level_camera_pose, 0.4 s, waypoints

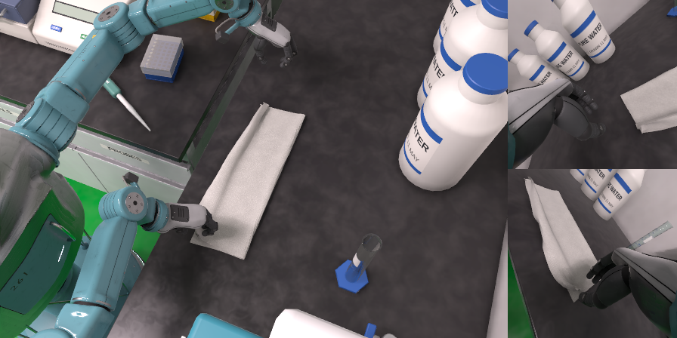R -168 976 357, -1 100 0, 99 1 11, 31, tips 15 24 125, 21 69 126, 4 70 126. L 19 892 764, 0 100 0, -99 0 13, 30, tips 15 -24 124, 21 -70 125, 4 -69 125. Camera 1037, -3 89 46, 100 4 0
R458744339499600500599501511031t500500500i500500500m500500500 L505723441500600500401500513030t500500500i500500500m500500500

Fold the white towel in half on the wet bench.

R458754342500600500599500511031t500499500i500500499
